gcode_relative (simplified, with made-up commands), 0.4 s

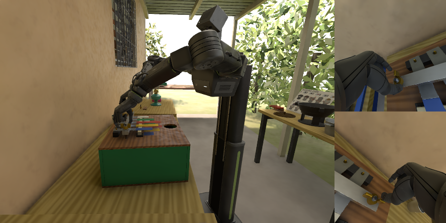R 555 -150 1084, 0 0 -100, 97 -23 0, 17, tips 13 21 104, 13 64 105, 5 36 62, -8 33 55, -18 33 50. L 581 172 1085, 0 -1 -100, -98 -18 0, 26, tips 16 -11 104, 13 -64 105, 5 -36 63, -8 -33 55, -18 -33 50. Base. Camera 587 862 1318, -27 -93 -25, -96 28 2

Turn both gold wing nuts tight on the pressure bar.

T1 G91 G1 X-14.4 Y8.5 Z0.2 A0.0 B0.0 C0.0 S24.9
T1 M100 (thumb) 0.0 -4.7 0.7
T2 G91 G1 X12.7 Y10.7 Z-0.6 A0.0 B0.0 C0.0 S26.0
T2 M100 (thumb) -2.9 -3.0 0.3
